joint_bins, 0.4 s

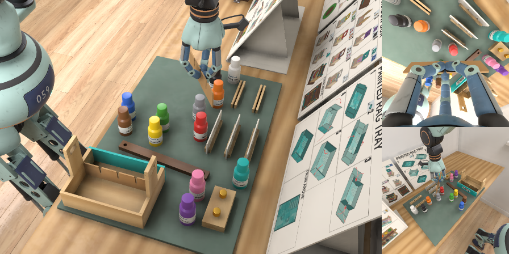R joints 0 25 94 0 52 89, 509 -2 198, 1 0 -100, 1 -100 0, 2, tips 0 -9 146, 7 3 145, -9 5 146. Torso joints 270. Base. Camera 676 -772 821, -17 68 -72, 97 26 2

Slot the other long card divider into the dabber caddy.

163 113 155 134 116 53 0 128 128 128 128 128 128 128 128 128 128 128 128 128
